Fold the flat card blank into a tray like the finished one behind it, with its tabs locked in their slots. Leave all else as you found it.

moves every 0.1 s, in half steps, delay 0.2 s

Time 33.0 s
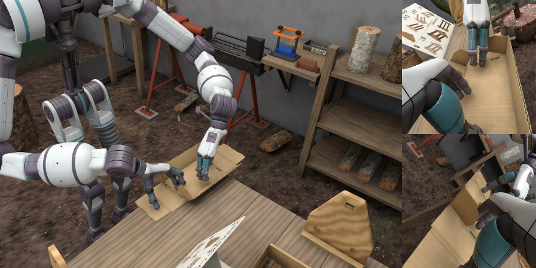C538 R476740464535590475563497577094t521501653i530615654m506615655e333699463 L511738496499600497533504594070t522487654i530397655m506397655e503679631

hold
L503504497
L505504497
hold
Ri503500500 L503502497
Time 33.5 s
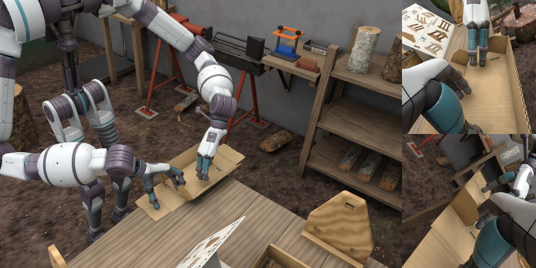C538 R476740464535590475563497577094t521501653i530615655m506615655e333699463 L511738496499600496533504594070t522487654i530397655m506397655e503679631

hold
hold
R492526491 L496502499498506496500t500502500i500498500m500498500
R483526483500496503500t506500500 L489500501494512488500i500499500
R471526472500494503500 L481500505491518480500t500505500i500496500m500495500
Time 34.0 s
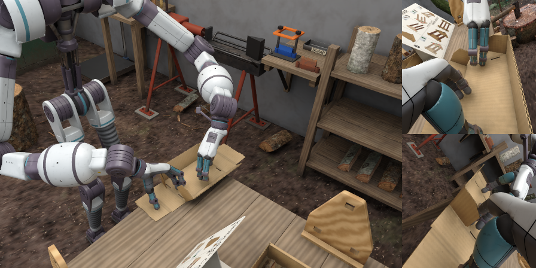C538 R476740464535590475563497577094t521501653i530615655m506615655e333699463 L511739496499600496533504594070t522487654i530397655m506397655e503679631

R463526463502492501500t507495500 L472500506487522474500i500496500
R460524457502492501500t507496500i503493501 L469500503484524472500
R460524457500492503500t508496500i502492501 L469500500484524472500
R462524458500492503500i502490501 L469500500486524473500
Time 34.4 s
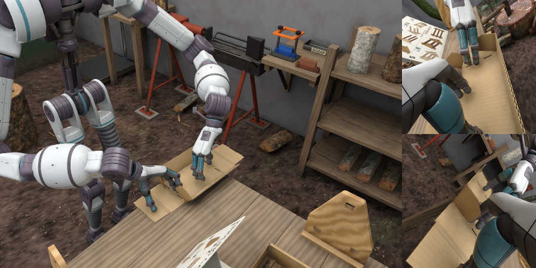C538 R473740460535590476561497579095t520503653i530621654m506615655e330697461 L508738497511599490544504590077t521491654i530393655m505393655e503678635

R462524461500492503500i502489501 L470502499487524474500e499496520
R470524470i502488502 L477510497491518480500e499498514
R478524480500496503500i502488502 L487520497493512487500
R487524487t508499500i502488502 L495522496
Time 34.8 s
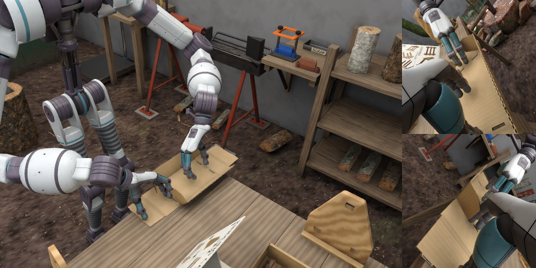C538 R465741452537590478556497583098t521499653i530619654m506615655e323692456 L502738496529592474561503579079t521492654i530392655m505392655e501678641

Ri502487501 L503524497
Rt508499500 L504524495
Rt508500500i502486501 L505528497
Ri502485502
